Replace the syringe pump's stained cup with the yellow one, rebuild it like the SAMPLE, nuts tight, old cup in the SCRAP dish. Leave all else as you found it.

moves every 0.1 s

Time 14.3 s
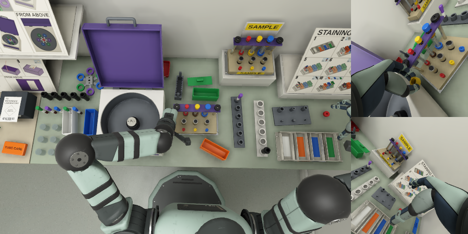C576 R629669288500600499504501600081t513489603i520589604m505590605r491534556e575614236 L501723300498600495488495401017t512477604i520448605m505447605r491464547e444633259

L527520484500480501500
L526522481501481500500e565504515
L524524475502481500500e565510511
L522527469503482499500e568514505
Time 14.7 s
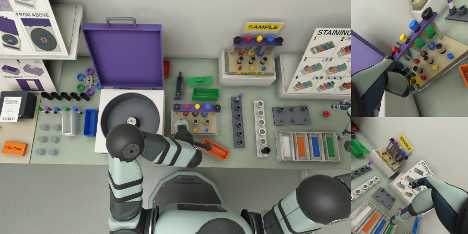C576 R629669288500600499504501600081t513489603i520589604m505590605r491534556e575614236 L512733291499600497516497401017t512477604i520448605m505447605r491464547e473634266

L516530465503487499500
L508532464502492499500
L502532473502496499500
L498530487501499499500
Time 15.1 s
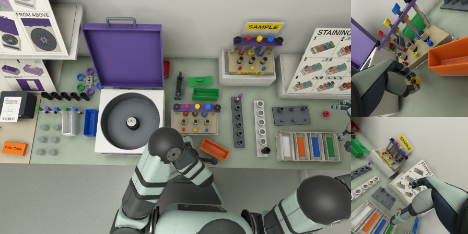C576 R629669288500600500504500600081t513489603i520589604m505590605r491534556e575614236 L516747278500600500525500403017t512477604i520448605m505447605r491464547e496643266

L498524496
L499516499
L500508499
hold
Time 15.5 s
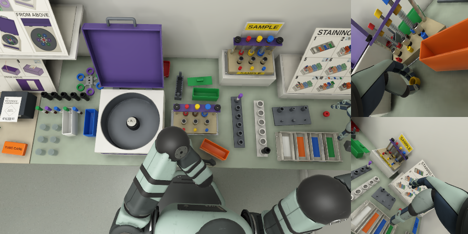C576 R629669288500600499504501600081t513489603i520589604m505590605r491534556e574614236 L516752278500600500525500403017t512477604i520448605m505448605r491464547e501648267

hold
hold
Lt501491498i499503499m500505498
Lt500496499i500501500m500502499
L499502499t500501500i500499500m500499500
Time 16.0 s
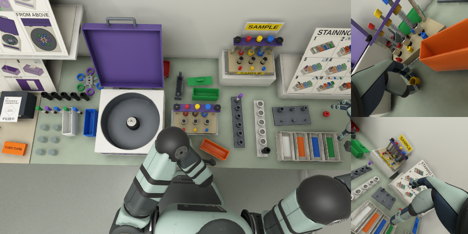C576 R629669288500600499504501600081t513489603i520589604m505590605r491534556e575614236 L516753278500600500525500403018t512478604i520448605m505447604r491464547e501648267

hold
Li500499500m500499500
Lt500501500i500499500m500499500
Lt500502500i500497500m500498500
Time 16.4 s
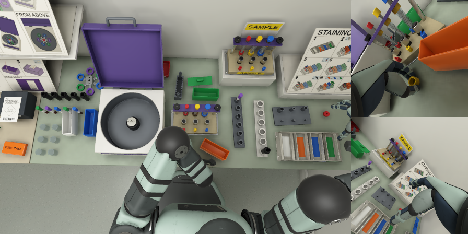C576 R629669288500600499504501600081t513489603i520589604m505590605r491534556e575614236 L516753278500600500525500403021t512479604i520447605m505446605r491464547e501649267

Lt500506500i500493500m500492500r500501502
Lt500506500i500492500m500491500r500501504
Lt500504500r500501504
Li500496500r500501505
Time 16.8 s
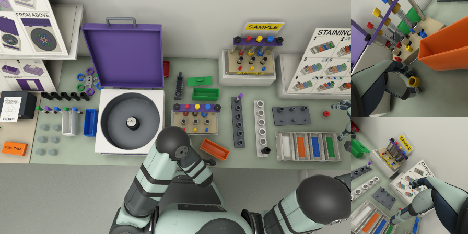C576 R629669288500600499504501600081t513489603i520589604m505590605r491534556e575614236 L516753278500600500525500403034t512485604i520439605m505437605r491465550e501649268

Li500498501m500499501r500501504
L499499499r500501504
L499494499
L499487499
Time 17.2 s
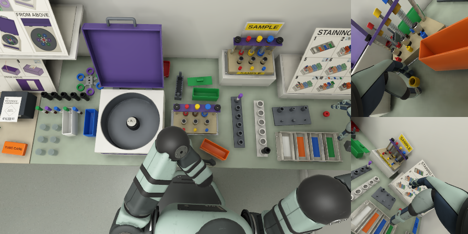C576 R629669288500600499504501600081t513489603i520589604m505590605r491534556e575614236 L516752278500600500525500403036t512485604i520437606m505436606r492466555e500648267

L499478499
L499472501
L499471510499500500500e473480498
L498473522498500501500e465484502
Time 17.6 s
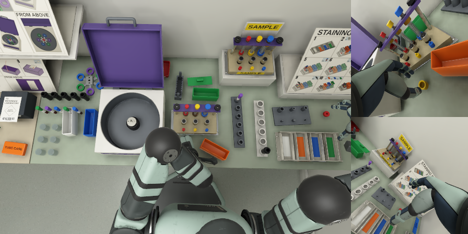C576 R629669288500600500504500600081t513489603i520589604m505590605r491534556e575614236 L516741280500600499525499403036t512485604i520437606m505436606r492466555e493639265

L489473531496505502500
L479472534495513503500
L470471530495521502500
L464470522495526500500
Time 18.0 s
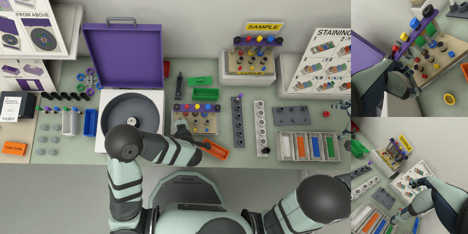C576 R629669289500600499504501600081t513489603i520589604m505590605r491534556e575614236 L508730294496600493509493401036t512485604i520437606m505436606r492466555e467633265

L459470515497530498500
L457469511500532497500
L456469506503532496500
L457469502505531495500e420535455
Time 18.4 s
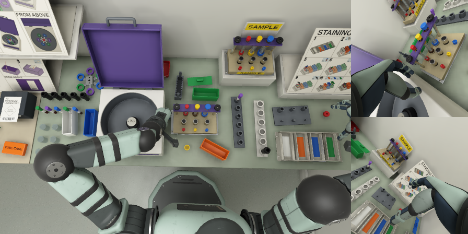C576 R629669288500600499504501600081t513489603i520589604m505590605r491534556e575614236 L490716299497600494464493407036t512485604i520437606m505436606r492466555e427637251

L461471498505526496500e440536459
L468475496504519497500
L478480498502513499500
L488485502501507500500
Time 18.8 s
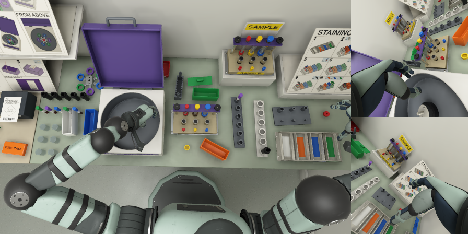C576 R628669288500600499504501600081t513489603i520589604m505590605r491534556e575614236 L475706298501600500438500422036t512485604i520437606m505436606r492466555e408649236

L495491502500503500500
L499496500
hold
L500499499
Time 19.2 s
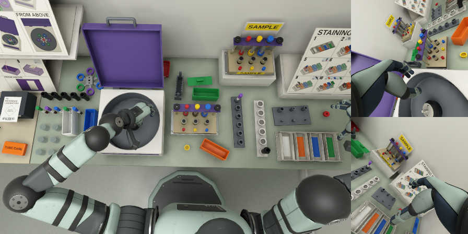C576 R629669288500600499504501600081t513489603i520589604m505590605r491534556e575614236 L474704299501600500436500424036t512485604i520437606m505436606r492466555e407650235

hold
R500500500
R500502502501501501500
R499504506501503503500
R497506510501504504500e502501502
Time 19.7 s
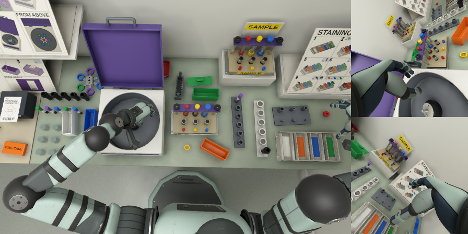C576 R628670290498600500506500600081t513489603i520589604m505590605r491534556e575615237 L474704299501600500436500423036t512485604i520437606m505436606r492466555e407650235

R496509514502505505500e502500501
R494511518503507507500e503501502
R492513522504508508500e503502503
R489515525504509509500e503502504
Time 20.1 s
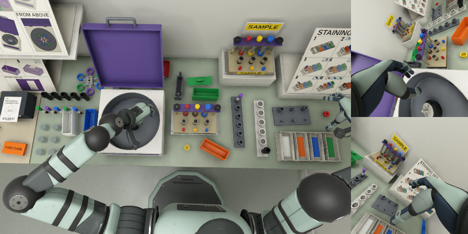C576 R625674298488599505516497599081t513489603i520589604m505590605r491534556e576615237 L474704299501600500436500423036t512485604i520437606m505436606r492466555e407650235

R487517527504510510500e503502504
R484519528504511511500e504502504
R480520530504512513500e504502504
R476521531504513513500e504502505
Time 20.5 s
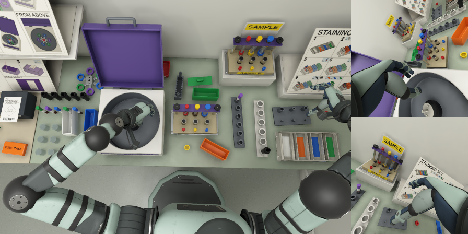C576 R617683311473595513532496595081t513489603i520589604m505590605r491534556e578616239 L474704299501600500436500423036t512485604i520437606m505436606r492466555e407650235

R473522530504513513500e503503505
R469521529504513514500e503503505
R465520528504514515500e503503505
R461518525504513514500e503502504
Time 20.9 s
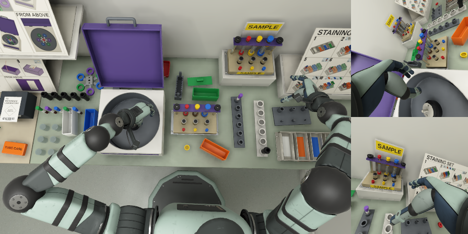C576 R603692325457587525551500586081t513489603i520589604m505590605r491534556e579617241 L474704299501600500436500423036t512485604i520437606m505436606r492466555e407650235

R458517522504512513500e503502504
R457514518503511511500e503502505
R457513514502509509500e503503505
R457510511502507506500e503503504
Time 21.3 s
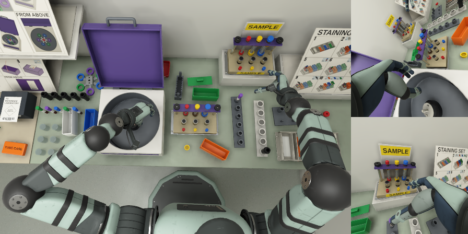C576 R584698334448578536564507577081t513489603i520589604m505590605r491534556e580617242 L474704299501600500436500423036t512485604i520437606m505436606r492466555e407650235

R457507506502505502500e503503504
R457504502501501498500e503502504
R457502498499498494500e502503505
R457500494498494490500e501503506
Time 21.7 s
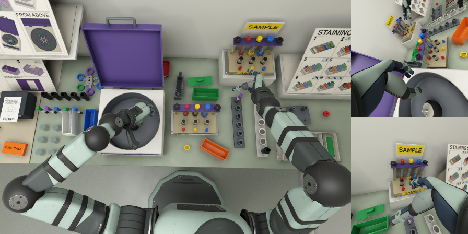C576 R565701335451578538566505575081t513489603i520589604m505590605r491534556e581618243 L474704299501600500436500423036t512485604i520437606m505436606r492466555e407650235

R458499489497490487500e500503506
R459498485496488485500e499504506
R460496482495486484500e498504506
R462495479494484484500e497504506
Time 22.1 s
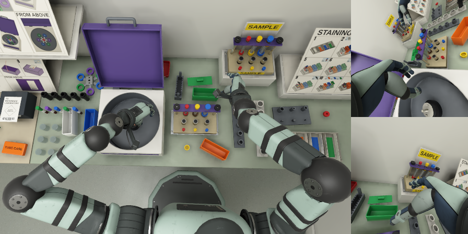C576 R547700329464589526552496585081t513489603i520589604m505590605r491534556e581619245 L474704299501600500436500423036t512485604i520437606m505436606r492466555e407650235

R466494477494484484500e497503506
R470492476495484485500e498503505
R474490475495485487500e499503505
R478489475495487488500e499503504
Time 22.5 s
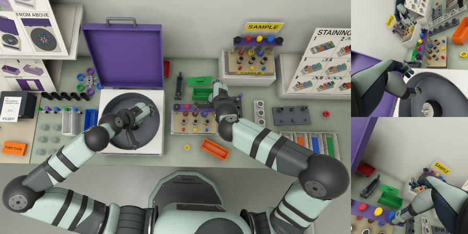C576 R534697319480597512530494595081t513489603i520589604m505590605r491534556e580620247 L474704299501600500436500423036t512485604i520437606m505436606r492466555e407650235

R482488477496488490500e498503504
R485489478496489491500e499502504
R488489480497490492500e499502503
R491490482497492494500e499502503
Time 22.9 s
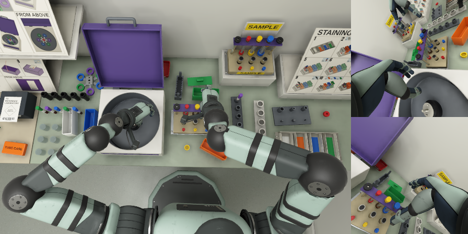C576 R527692309493600504512497599081t513489603i520589604m505590605r491534556e580621248 L474704299501600500436500423036t512485604i520437606m505436606r492466555e407650235

R493492484497493495500e499502502
R495493487498495496500e499501502
R497494490499496497500e499501502
R498496494499497498500e500501502
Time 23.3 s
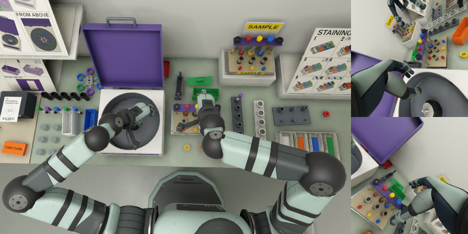C576 R525689304499600501504499600081t513489603i520589604m505590605r491534556e580621248 L474704299501600500436500423036t512485604i520437606m505436606r492466555e407649235

R500498497
hold
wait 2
R501499498
R502499497
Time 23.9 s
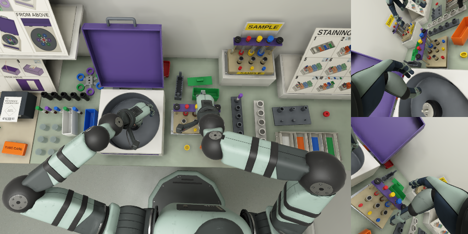C576 R525689303500600500503500600081t513489603i520589604m505590605r491534556e580621248 L474704299501600500436500423036t512485604i520437606m505436606r492466555e407650235

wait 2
R501499499
hold
Rt500501500i500496501m500499500
R501503504t500504501i500492501m500495500
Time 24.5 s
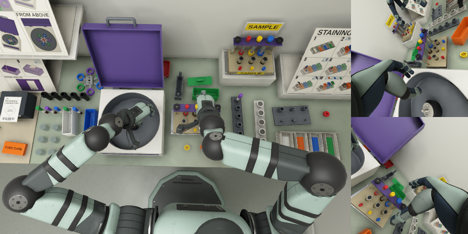C576 R525689303500600500503500600081t513490603i520588605m505589605r491534556e580621248 L474704299501600500436500423036t512485604i520437606m505436606r492466555e407650235

R502509509t500508501i500490501m500492500
R502522516t500510501i500490500m500490500
R502534520t500511500i500490500m500489500
R501541521t500511500i500489500m500489500
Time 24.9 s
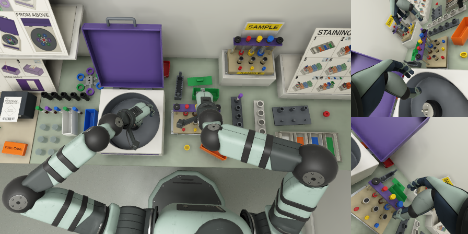C576 R525698309500600500503500600064t513500605i520575605m505579605r491534556e578626254 L474704299501600500436500423036t512485604i520437606m505436606r492466555e407650235

R501542518501500501500t500511500i500489500m500489500
R501534511t500511500i500489500m500489500
R501522504t500512500i500496500m500489500
R502511500t500504500i500495500m500495500
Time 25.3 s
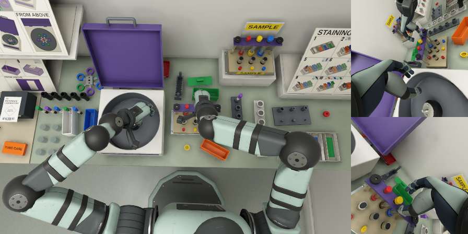C576 R525713315500600500503500600038t513513605i520563606m505565605r491534556e576633261 L474704299501600500436500423036t512485604i520437606m505436606r492466555e407650235

Rt500503500m500495500
Rt500501500i500498500m500498500
Rt501517496i499492498m500491497r500500498
Rt500501500i501500500m500499500r501500500
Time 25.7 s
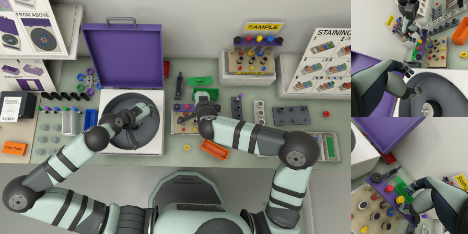C576 R525714315500600500503500600027t513519604i519559605m505559605r491534555e576633262 L474704299501600500436500423036t512485604i520437606m505436606r492466555e407650235

R501501499499500501500t500499500i501501500r500500501
R502504499i501504501r500500501
R502507499
R502509499
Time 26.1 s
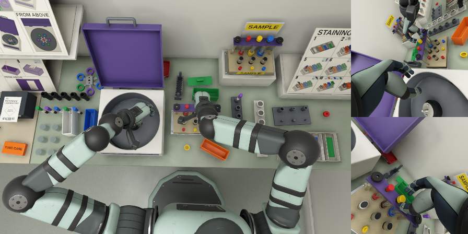C576 R525716315499600499503501600029t513519604i520560605m505560605r492534556e576634263 L474704299501600500436500423036t512485604i520437606m505436606r492466555e407650235

R501510499
R500509499
R500505498
R501501498
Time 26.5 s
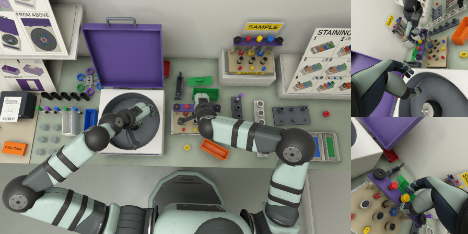C576 R525719315499600499503501600029t513518604i520560606m505560605r492534556e576636264 L474704299501600500436500423036t512485604i520437606m505436606r492466555e407650235

hold
hold
Rt500501500i500498500m500499500
Rt500504500i500494500m500495500
hold
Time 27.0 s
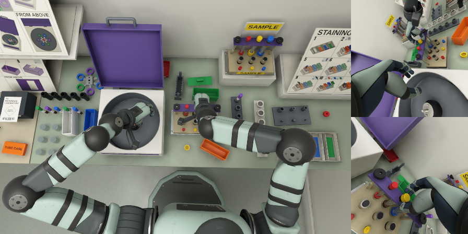C576 R525719315499600499503501600024t513520604i520557606m505557605r492534556e576636264 L474704299501600500436500423036t512485604i520437606m505436606r492466555e407650235

Rt500504501i500494500m500495500
Rt500503501i500494500m500495500
Rt500504500i500494500m500495500
Rt500506500i500494500m500495500
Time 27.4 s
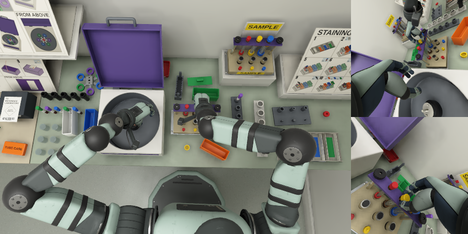C576 R525719315499600499503501600015t513523605i520550606m505552606r492534556e576636264 L474704299501600500436500423036t512485604i520437606m505436606r492466555e407650235

Rt500502500i500496500
Rt500506499i499497499m500498499r500500499
R501500499t500510497i498496498m500497498r500500497
R501499499
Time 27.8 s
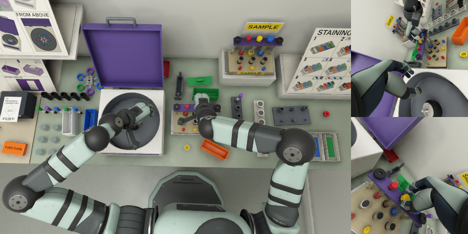C576 R525719315499600499503501600013t513525605i520550606m505551605r492534554e576636264 L474704299501600500436500423036t512485604i520437606m505436606r492466555e407650235

R501490499t501511497i499494498m500495498e503499499
R501479499m500494498r500500498
R501465499r500500498
R501455499
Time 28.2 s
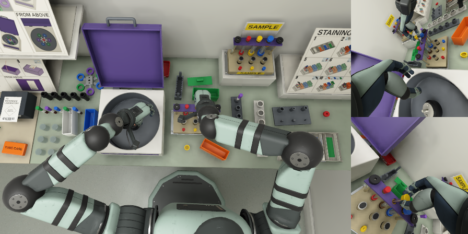C576 R525708315499600499503501600013t512525605i520549606m505551606r492534551e577633261 L474704299501600500436500423036t512485604i520437606m505436606r492466555e407650235

R502451498500499500500r500500498
R504453499
R514460500
R528469500r500501498
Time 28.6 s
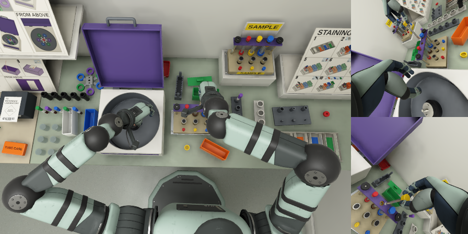C576 R529690315499600499502501600013t512525605i520549606m505551606r492534550e581625253 L474704299501600500436500423036t512485604i520437606m505436606r492466555e407650235

R541478501e532497489
R550486501e539501490
R554492501e541504489
R554496500e540507488
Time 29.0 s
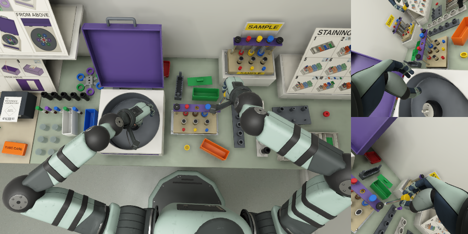C576 R551685317499600499502501600013t512525605i520549606m505551606r492535548e597625248 L474704299501600500436500423036t512485604i520437606m505436606r492466555e407649235

R554500500
R554502501
R554504501
R554505501
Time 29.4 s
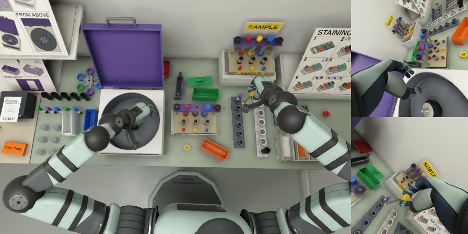C576 R574686317498600499502501600013t512525605i520549606m505551606r492535548e614629241 L474704299501600500436500423036t512485604i520437606m505436606r492466555e407650235

R553507501500501499500
R553508501
R553509501t503510498r500501500e527521488
R553509501
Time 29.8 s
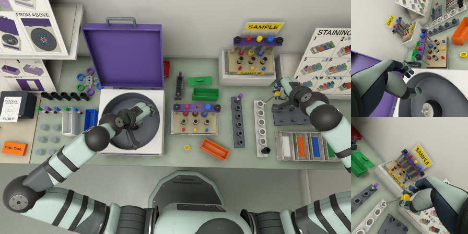C576 R597690318499600499502501600013t513525605i520549606m505551606r492535548e626637235 L474704299501600500436500423036t512485604i520437606m505436606r492466555e407650235

R552511501
R551512501
R551513501
R551514501
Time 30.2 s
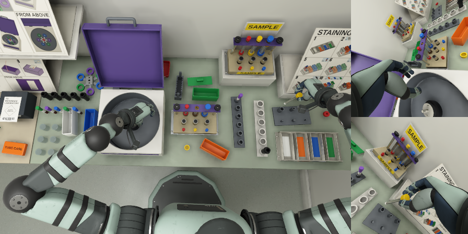C576 R619696320499600499502501600013t514524605i520549606m505550605r492536548e635645231 L474704299501600500436500423036t512485604i520437606m505436606r492466555e407650235

R551516501t500511497
R550518501
R549520501501500499500
R546522500
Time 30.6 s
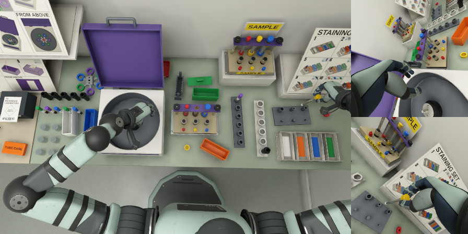C576 R641705321499600499502501600013t514525605i520549606m505550605r492536548e639652229 L474704299501600500436500423036t512485604i520437606m505436606r492466555e407650235

R540526500
R532527500
R519524500
R507518499
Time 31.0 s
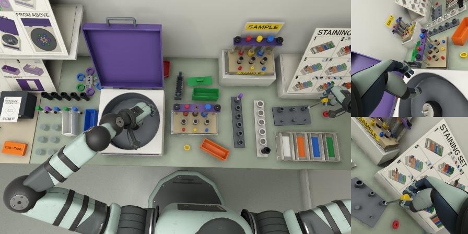C576 R653716321499600499502501600013t514525605i520549606m505550606r492536548e641657230 L474704299501600500436500423036t512485604i520437606m505436606r492466555e407650235

R501509499
hold
R498499499
hold
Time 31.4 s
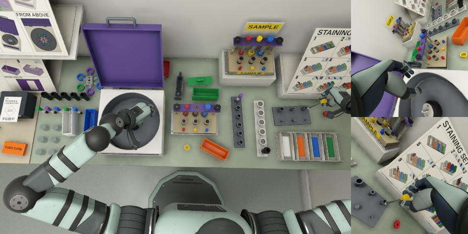C576 R653718321499600499502501600013t514525605i520549606m505550606r492536548e641658230 L474704299501600500436500423036t512485604i520437606m505436606r492466555e407650235

hold
hold
R498498499
R497498499
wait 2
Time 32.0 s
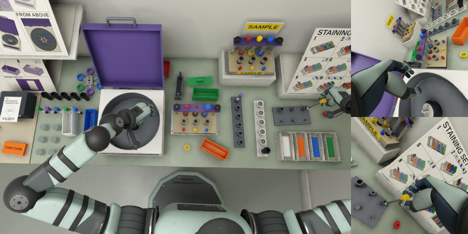C576 R653717321499600499502501600013t514525605i520549606m505550606r492536548e641658230 L474704299501600500436500423036t512485604i520437606m505436606r492466555e407650235

hold
R498499500
R496499502
R496500502
R498501500
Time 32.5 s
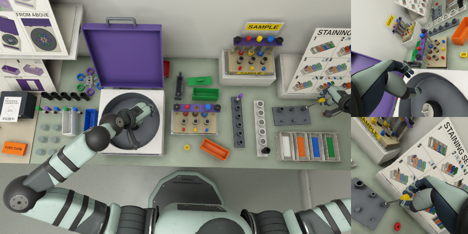C576 R652718322499600499502501600013t514525605i520549606m505550606r492536548e641658231 L474704299501600500436500423036t512485604i520437606m505436606r492466555e407650235

R500501499
R500502498
R499502498
R499502499
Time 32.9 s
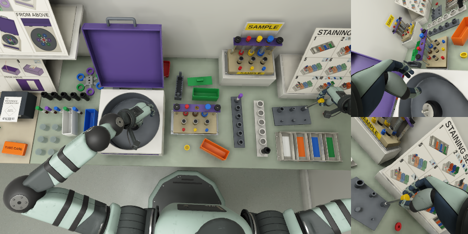C576 R652719322499600499502501600013t514525605i520549606m505550606r492536548e641659231 L474704299501600500436500423036t512485604i520437606m505436606r492466555e407650235

R499501499
R499501499
hold
hold
hold
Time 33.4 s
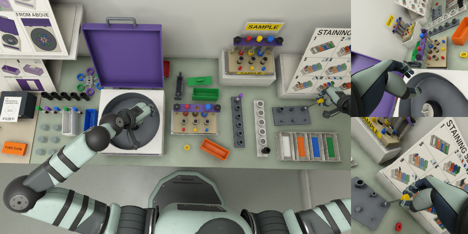C576 R652720322499600499502501600013t514525605i520549606m505550606r492536548e641659231 L474704299501600500436500423036t512485604i520437606m505436606r492466555e407650235

R500502500499500500500
R499507500
R499510500e501507504
R499512499
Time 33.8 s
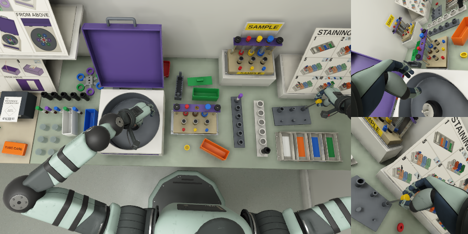C576 R652723323499600498502502600013t514525605i520549606m505550606r492536548e641660232 L474704299501600500436500423036t512485604i520437606m505436606r492466555e407650235

R500510498t499511497i499495499
R499507499
R499503499
hold
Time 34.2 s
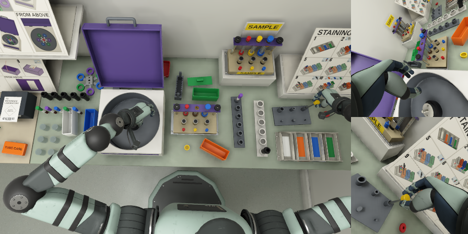C576 R652726323499600498502502600013t512525605i521549606m505551606r492536548e642662232 L474704299501600500436500423036t512485604i520437606m505436606r492466555e407650235

hold
Rt501505499i499497499m500497499
Rt501500500i500501500m500499500
Rt500499500m500501500
Ri500501500
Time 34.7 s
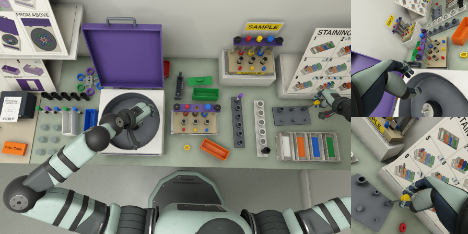C576 R652726322499600498502502600016t513523605i521550606m506552606r492536548e642662232 L474704299501600500436500423036t512485604i520437606m505436606r492466555e407650235

Rt500499500i500501500m500501500
Ri500502500m500502500
Rt500495500i500505500m500505500
Rt500494499i499510499m500508499r500499503
Rt500495499r500499504
